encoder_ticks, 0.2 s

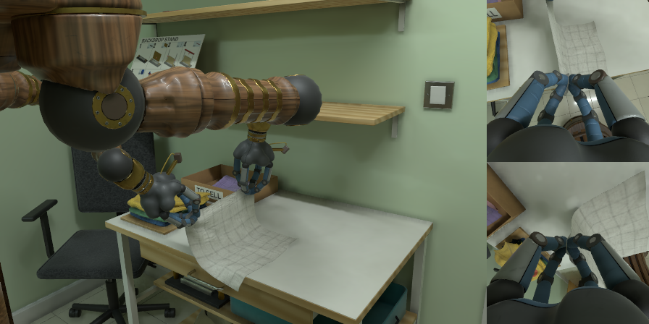R joints 10 84 -98 61 96 -71 -142, 816 69 144, 0 20 -98, -98 -20 -4, 3, tips 0 -13 176, 9 0 175, 1 10 175, -11 -3 175. L joints 38 86 -127 143 11 -84 -116, 548 72 149, 70 -16 -69, 33 -79 52, 2, tips 0 13 176, 11 1 175, 2 -9 175, -10 3 174. Torso joints 332. Base. Camera -221 -721 617, 76 59 -28, 61 -79 -4
2165,3005,930,2742,3145,1242,429,3,0,-13,176,9,0,175,1,10,175,-11,-3,175,2481,3027,607,3670,2173,1097,728,2,0,13,176,11,1,175,2,-9,175,-10,3,174,332,0,0,2048

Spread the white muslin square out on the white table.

2167,3005,930,2745,3144,1244,430,0,0,4,165,-15,0,156,0,-15,156,15,0,157,2481,3027,608,3670,2176,1096,727,0,0,-4,165,-14,0,157,0,16,157,15,0,157,332,0,0,2048
